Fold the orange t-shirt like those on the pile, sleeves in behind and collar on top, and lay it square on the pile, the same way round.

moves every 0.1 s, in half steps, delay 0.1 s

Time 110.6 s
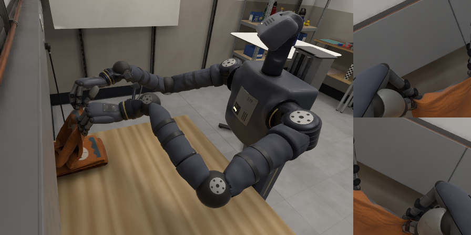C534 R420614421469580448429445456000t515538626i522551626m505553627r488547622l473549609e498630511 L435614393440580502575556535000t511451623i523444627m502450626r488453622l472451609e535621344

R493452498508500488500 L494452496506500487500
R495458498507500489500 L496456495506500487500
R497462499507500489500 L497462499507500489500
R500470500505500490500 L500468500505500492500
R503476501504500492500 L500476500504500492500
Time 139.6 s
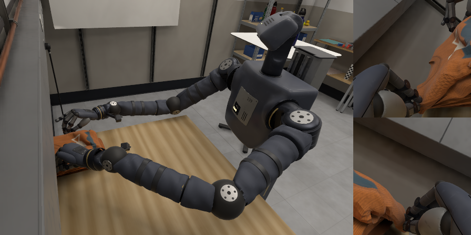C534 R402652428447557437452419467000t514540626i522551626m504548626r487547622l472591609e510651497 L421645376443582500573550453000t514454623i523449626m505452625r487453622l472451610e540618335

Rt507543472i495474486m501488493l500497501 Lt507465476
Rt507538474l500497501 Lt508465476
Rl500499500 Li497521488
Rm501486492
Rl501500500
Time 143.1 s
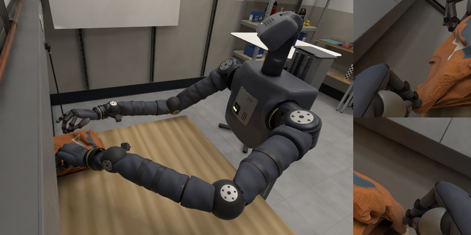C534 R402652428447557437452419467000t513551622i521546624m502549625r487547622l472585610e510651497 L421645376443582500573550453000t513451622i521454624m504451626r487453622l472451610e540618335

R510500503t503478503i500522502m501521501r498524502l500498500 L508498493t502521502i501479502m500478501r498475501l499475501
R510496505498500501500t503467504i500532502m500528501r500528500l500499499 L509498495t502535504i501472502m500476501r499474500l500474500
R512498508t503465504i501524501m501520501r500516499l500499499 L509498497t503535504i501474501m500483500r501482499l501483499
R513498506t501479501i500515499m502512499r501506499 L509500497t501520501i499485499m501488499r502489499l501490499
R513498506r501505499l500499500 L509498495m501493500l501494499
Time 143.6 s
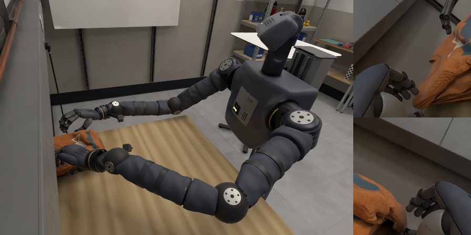C534 R404652428447556437452418468036t515523625i522574626m502574626r487575623l472583609e512652500 L423645374443582500573550454036t515478625i522427626m503428625r486426622l471424610e542619333

R513498506i499504500 L510498492i499497500
R510498505498500501500 L510498492
R510498503m500501500 L511500494
R510498503 L509500495
R510498503 L507500495
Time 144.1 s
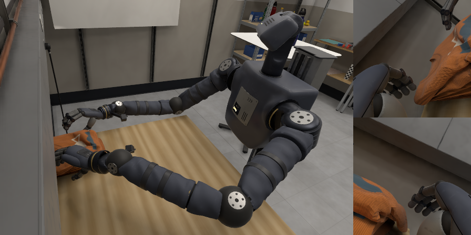C534 R407651430447556436452418468050t515515625i521580625m504579625r488580622l472582609e514654503 L426644373443582500573550453050t515486624i521421625m504421625r488420622l472418609e544619331

hold
L502500499
hold
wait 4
R501500502 L499500503
hold
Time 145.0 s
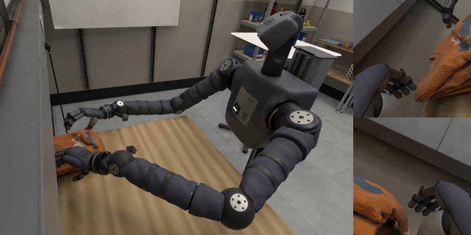C534 R408651430447556436452418468050t515514625i521580626m504579625r488580622l472582609e514654504 L427645372443582500573550453050t515486624i521421625m504421625r488420622l472418609e545619330

hold
hold
Rr500497500l500493500
Rl499484501
Rl499483500
Rl501484498
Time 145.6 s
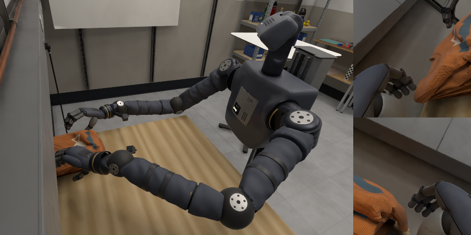C534 R408651430447556436452418468050t515514625i521580626m504579625r488578622l471570610e514654505 L427645372443582500573550453050t515486624i521421625m504421625r488420622l472418609e545619330

Rl504485496
Rl505486495
Rl506487494
Rl505488493
Rl505489492
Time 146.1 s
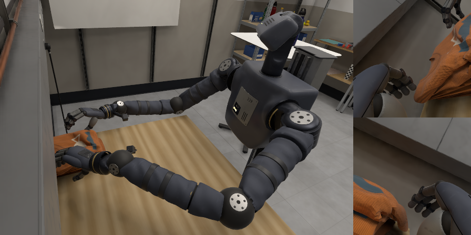C534 R408651430447556436452418468050t515515625i521580626m504579625r488577622l477547603e514654505 L427645372443582500573550453050t515486624i521421625m504421625r488420622l472418609e545619330

Rl503492493
Rl502495494
Rl501497495
Rl501498495 L500498500
R499500496l501499495 L494498502
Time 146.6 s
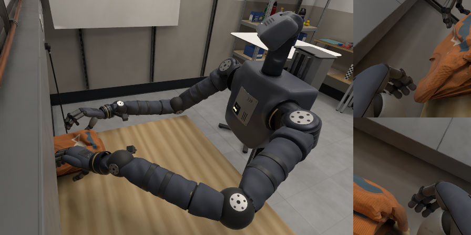C534 R408651430447556436452418468050t515515625i521580626m504579625r488577622l481536592e514654505 L427645372443582500573550453050t515486624i521421625m504421625r488420622l472418609e545619330

R497500493l501499495 L491500505
R496500489l500499495 L488502509
R494500489l500499495 L486502509
R493500488 L485502512
R491500486 L485504512
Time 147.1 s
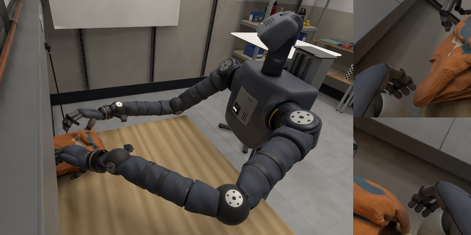C534 R407651428447556436452418468050t515515625i521580626m504579625r488577622l482534584e513654502 L424645374443582500573550453050t515486624i521421625m504421625r488420622l472418609e543619333

R489500487 L485504510
R487502488 L484504508
R487500483 L488506507
R488498474 L490508502
R488496468 L491512493
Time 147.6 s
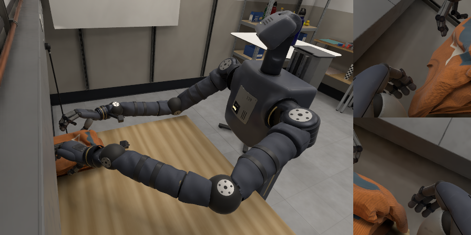C534 R403652429446555437452418469050t515515625i521580626m504579625r488577622l482534583e512652498 L420646379443582499573550453050t515486624i521421625m504421625r488420622l472418609e539619337

R503500484503500501500 L502504482 B500500500
hold
hold
hold
hold
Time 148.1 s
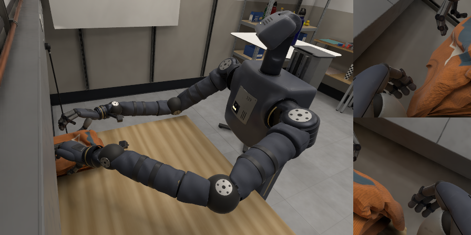C534 R402652430445556438452418468050t515515625i521580626m504579625r488577622l482534583e511652498 L419646379443582499573550453050t515486624i521421625m504421625r488420622l472418609e538619338

R502498489503500501500
Re496496508
hold
R500498496500500500500e493490515
R500500511 L499498509
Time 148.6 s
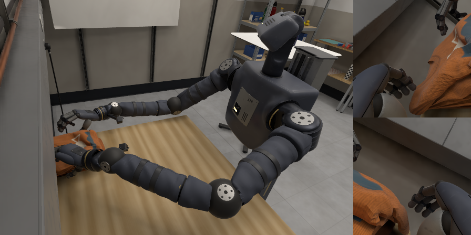C534 R403652426445556438453418467050t515515625i521580626m504579625r488577622l482534583e511651498 L420647376443582500573550454050t515486624i521421625m504421625r488420622l472418609e539619337

R499500513 L498500511
hold
hold
R501498497502500495500 L501500497
R501498497505498490500
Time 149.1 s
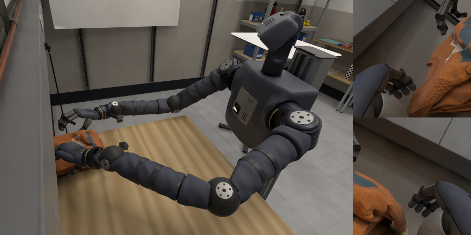C534 R403652429446556438452418468050t515515625i521580626m504579625r488577622l482534583e510651501 L419647378443582500573550453050t515486624i521421625m504421625r488420622l472418609e538619338

R501496497504498488500 L500500500
R502496495504498488500 L499502498
R502498495504498488500
R502498493504498488500 L499502498
R504500492504500492500
